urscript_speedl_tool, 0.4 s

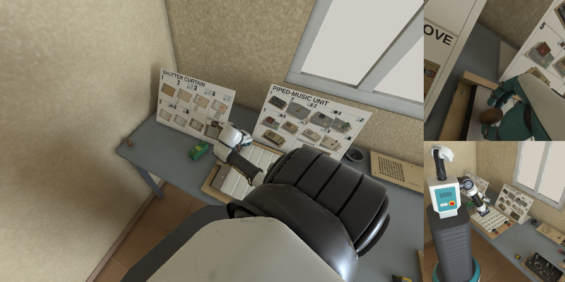R 133 713 485, 1 100 -1, 69 0 73, 30, tips 15 24 125, 24 69 125, 6 69 125, -10 41 64, -21 39 58. Base. Head -42 54. Camera 1542, 0 81 58, 100 0 0

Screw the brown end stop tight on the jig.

speedl(in_tool([-0.003, -0.002, 0.000, 0.00, 0.01, -2.17]), a=5)
rq_move(178)
set_thumb([0.000, 0.000, 0.000])
set_index([0.000, 0.000, 0.000])
set_middle([0.000, 0.000, 0.000])
set_ring([0.000, 0.000, 0.003])
set_little([-0.002, -0.001, 0.003])
set_base([0.000, 0.000, 0.000])
set_head([0.00, 0.00])
